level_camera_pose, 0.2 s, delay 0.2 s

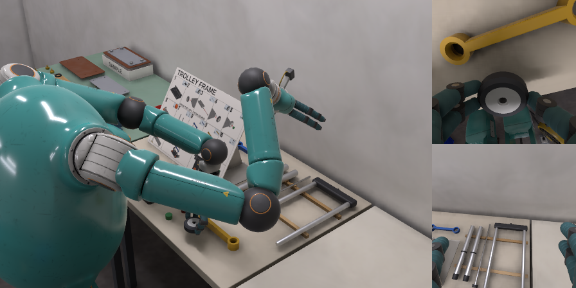R 206 682 1283, 52 64 57, 73 0 -68, 126, tips 0 -75 146, 12 74 147, -12 74 147. L -65 1007 1232, -24 97 -8, 28 -1 -96, 52, tips 0 35 145, 12 -34 146, -12 -35 147. Base. Camera 1823, 0 52 86, 100 1 0
R552671571552564557573500432126t500500500i500500500m500500500 L484752558476597492528499404052t500500500i500500500m500500500 B500500500

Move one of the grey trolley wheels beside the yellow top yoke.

R551670571 L484753558476597492528499404037t500484496i500513498m500514497
